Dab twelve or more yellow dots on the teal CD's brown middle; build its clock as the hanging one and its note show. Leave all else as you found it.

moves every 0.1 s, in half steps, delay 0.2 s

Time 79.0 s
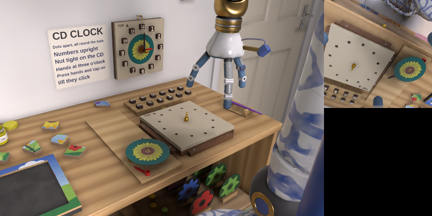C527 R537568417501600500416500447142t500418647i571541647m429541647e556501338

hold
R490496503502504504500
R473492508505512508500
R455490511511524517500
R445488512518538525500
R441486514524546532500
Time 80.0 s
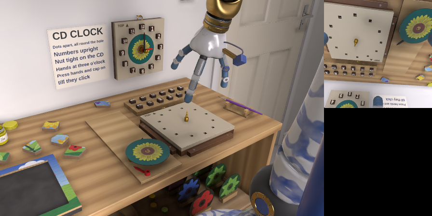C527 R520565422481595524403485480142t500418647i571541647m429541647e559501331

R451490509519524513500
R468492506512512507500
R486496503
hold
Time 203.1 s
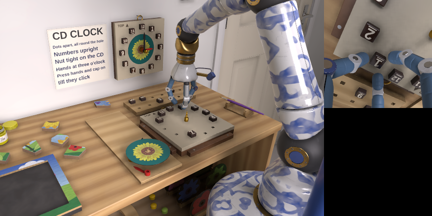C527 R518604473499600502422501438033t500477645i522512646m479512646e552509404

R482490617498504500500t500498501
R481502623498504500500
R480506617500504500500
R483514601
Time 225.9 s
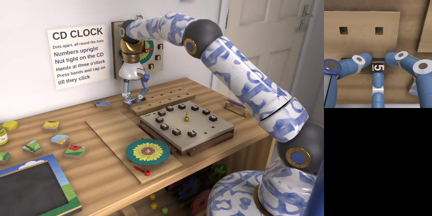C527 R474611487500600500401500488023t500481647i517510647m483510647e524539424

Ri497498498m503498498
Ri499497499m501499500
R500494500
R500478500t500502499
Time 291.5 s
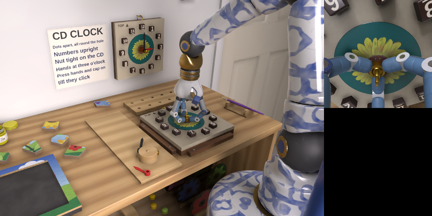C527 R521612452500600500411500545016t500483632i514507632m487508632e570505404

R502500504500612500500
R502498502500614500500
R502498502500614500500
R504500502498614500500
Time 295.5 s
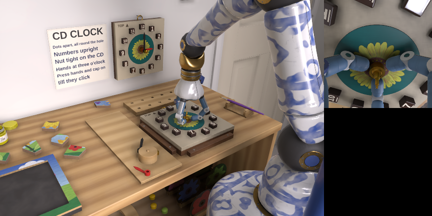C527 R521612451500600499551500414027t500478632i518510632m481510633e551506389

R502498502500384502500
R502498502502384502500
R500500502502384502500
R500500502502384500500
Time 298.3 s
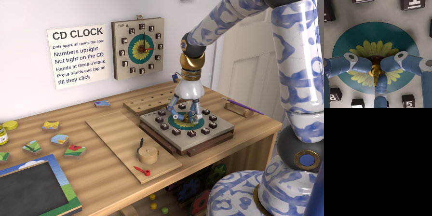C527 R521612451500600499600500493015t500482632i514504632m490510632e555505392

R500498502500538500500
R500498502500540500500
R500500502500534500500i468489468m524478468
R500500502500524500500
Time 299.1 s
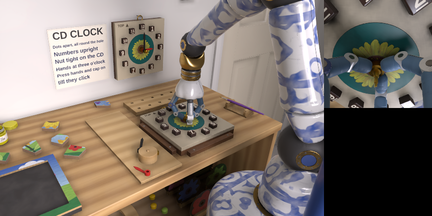C527 R521611451500600499587499450015t500482632i514504632m490511632e554505391

R500500502502512500500
Re494502496
hold
R500500500500500500500i467491467m523476468
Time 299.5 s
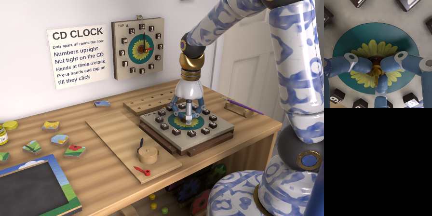C527 R521611451500600499582500443015t500482632i514504632m490511632e554505391

hold
R500500500500500500500
hold
Ri467492467m523475467
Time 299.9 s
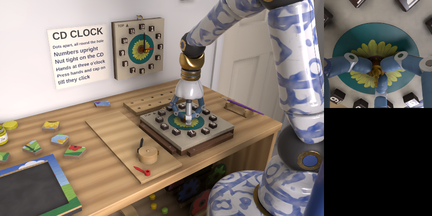C527 R521611451500600499582499443015t500482632i514504632m490511632e553505390

Rt500513491i478494484m516483484
Rt500501499i497499499m502498499
Rt500499500i501500500m499500500
Rt500498500i501501500m498501500
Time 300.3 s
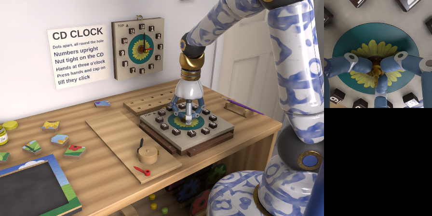C527 R521611451500600499582499443015t500482632i514504632m490511632e553505390

Rt500498500i501501500
Rt500497500i502502500m497501500
Rt500495500i505505500m493502500
Rt500497500i504506499m493500500
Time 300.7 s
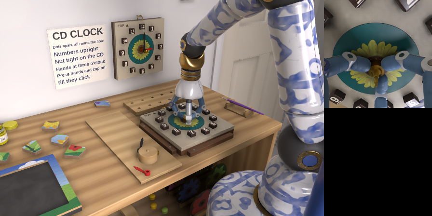C527 R521612451500600499582499443019t500480632i516505633m489512632e553505390

Rt500500501i502504500
Rm497499500
Rm499499500
hold
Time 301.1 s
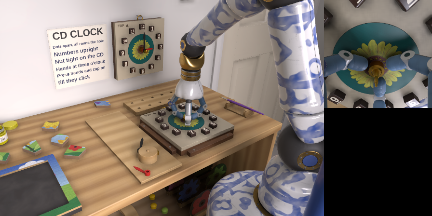C527 R521612451500600499582499443029t500476632i519510632m482512632e553505390

R500488500
R500468500
R493448485500496500500
R477440456500488500500
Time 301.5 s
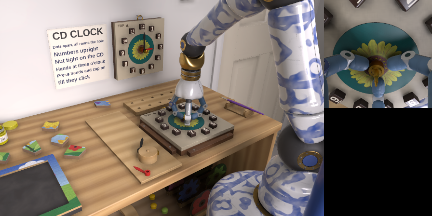C527 R521611451500600499582499443028t500478633i519511633m481512632e554505390

R461448425500482500500
R453472404500478500500
R447492394500474500500
R444502388498472500500
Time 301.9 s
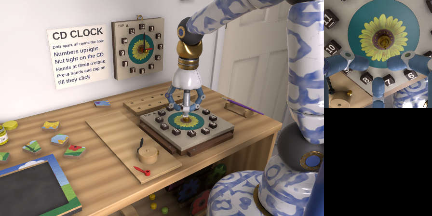C527 R517600443500600500586500449028t500478633i519511633m481511632e564502386

R444502388498472500500
R444504388498472500500
R451504400498476500500
R460504419498480500500
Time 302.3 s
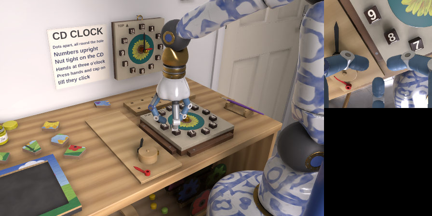C527 R505599420500600501594500466028t500478633i519511633m481511632e569501382

R468504438498484502500e483502481
R472506444498486502500e482502475
R470516440500488502500e472504466
R470532442500490500500e465506463
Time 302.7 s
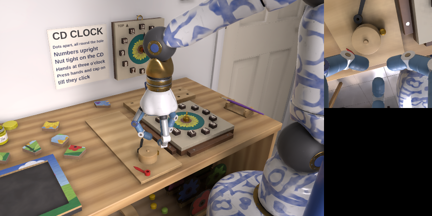C527 R497600403501600501598500480028t500478633i519511633m481511632e566502380

R480540465500494500500
R493540485
R500528496
hold
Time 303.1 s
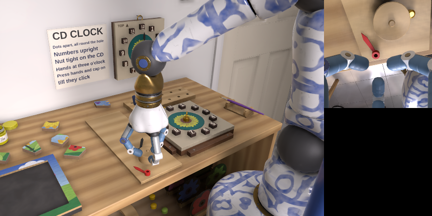C527 R491605392500600501599500487028t500478633i519511633m481511632e559503373

hold
hold
R500512498t500501500i499500500m500499500
R500526496500498500500t500502499i497499499m502498499
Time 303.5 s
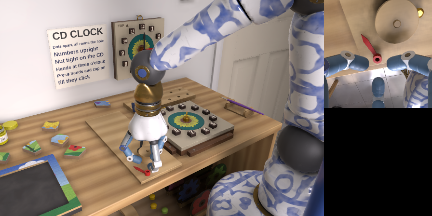C527 R491609392500600500599500487028t500478633i519511633m481511632e557503372

R500532496t500508496i490495494m509494494
R500532498t500502499i497498499m503498499
R500528500t500507497i491495495m509495495
R500520500t500497502i504502503m496502503
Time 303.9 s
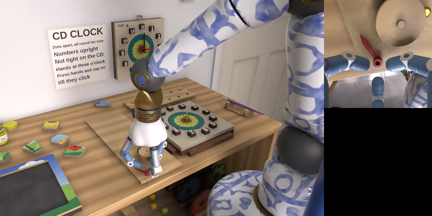C527 R491613391500600500599500488022t500480632i516509631m484509631e555504370

R500510500
Ri507504504m494504504
Rt500496503i503502502m497502502
Rt500496503
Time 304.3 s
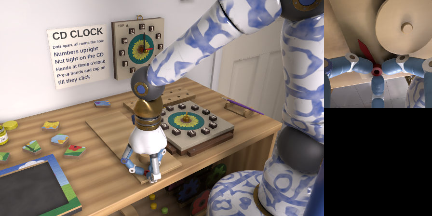C527 R491618391500600500599500488017t500483630i514508631m485508631e552505369

Rt500495504
R500502500t500500503i499499501m502499501
Rt500503502i496498500m504498500
R500502500i496498500
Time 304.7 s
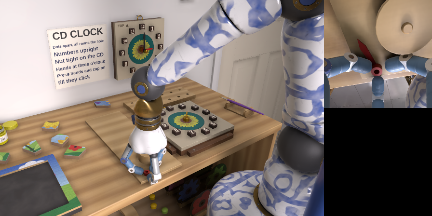C527 R491618391500600500599500488022t500482631i517509632m483510632e552505369

Rt500503501i496497500m504497500
Rt500497501i496498500m504498500
Ri498499500m504498500
Rt500498502i499500500m501500500
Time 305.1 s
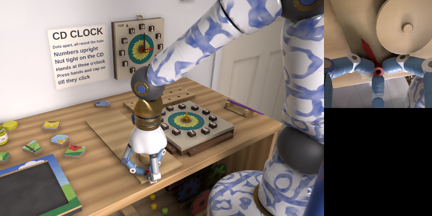C527 R491618391500600500599500488014t500486631i513508632m487508632e552505369

Rt500501500i497499498m503499498
Rt500504499i494497496m505497496
Rt500505498i493496495m507496495
Rt500504499
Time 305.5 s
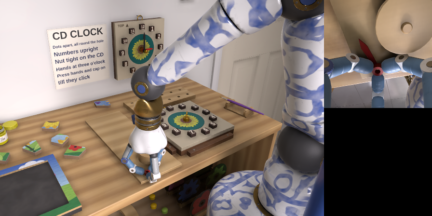C527 R491618391500600500599500488013t500484631i513507633m488507633e552505369

hold
hold
hold
R500498500
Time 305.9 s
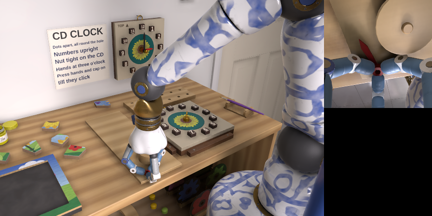C527 R491618391500600500599500488011t500486630i512506632m489506632e552505369

R500482500
R500462500498498500500
R500434500498486500500
R500418502500472500500
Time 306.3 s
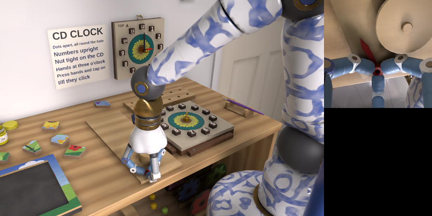C527 R491617391500600500599500488010t500486631i512506632m489506632e553505369

R503426508500454500500
R507446515500438500500
R511468521500430500500
R514480527500430500500
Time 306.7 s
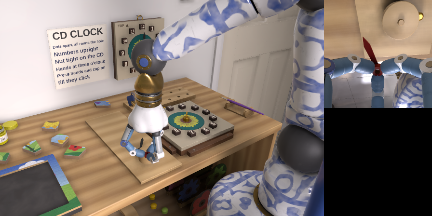C527 R491602392499600500600501507010t500486631i511506632m489506632e562502375

R514490531500428500500
R516496533500428500500
R516500533500430500500
R516500531502430500500
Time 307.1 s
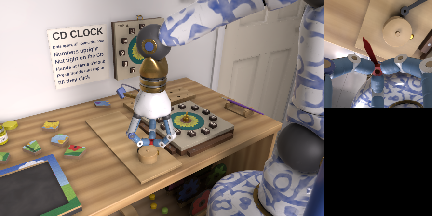C527 R494597397500600499584501555010t500486631i511506632m489506632e566501379

R516500533502430500500
R516500533500430500500
R516500533500430500500
R516500531500430502500
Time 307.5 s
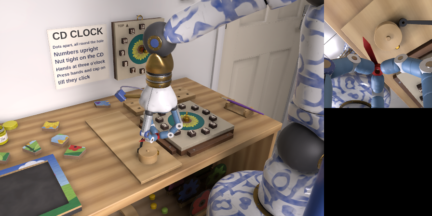C527 R497597404500600500546500589010t500486631i511506632m489506632e568501380

R516500533500428502500
R518500533502428500500
R516500533502428500500t500504497i494497497m506498497
R516500533500430500500
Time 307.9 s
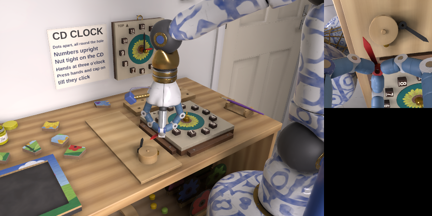C527 R500597411499600499497501600010t500486631i511506632m489506632e569501381

R516500533500430500500
R516500531502430500500
R516500531502430500500
R516500533500428500500
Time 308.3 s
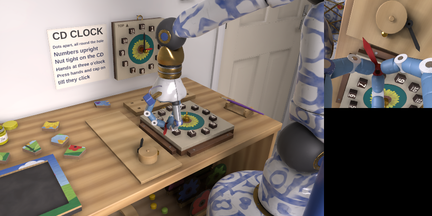C527 R504597418500600499448501586010t500486630i511507632m489506632e569501382

R516500535500428500500
R516500533502428500500
R516500533502430500500
R516500533500430500500
